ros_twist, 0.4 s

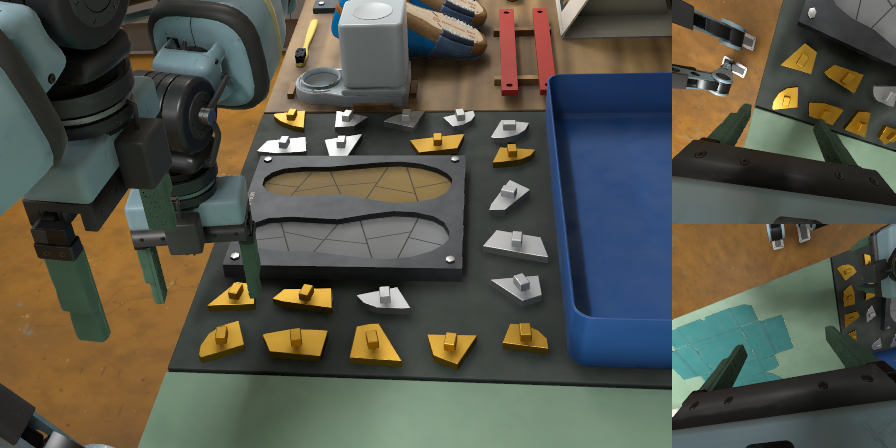R 424 -145 299, 0 0 -100, 0 100 0, 110. L 367 70 88, 0 0 -100, 98 22 0, 87. Base. Camera 715 -589 695, -23 77 -60, 97 23 -9

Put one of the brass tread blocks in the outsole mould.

right_twist: {linear: {x: 0.000, y: 0.000, z: 0.000}, angular: {x: 0.00, y: 0.00, z: 0.00}}
right_gripper: {position: 0.110}
left_twist: {linear: {x: 0.002, y: 0.007, z: -0.087}, angular: {x: 0.02, y: 0.01, z: 0.01}}
left_gripper: {position: 0.028}
cmd_vel: {linear: {x: 0.000, y: 0.000}, angular: {z: 0.000}}
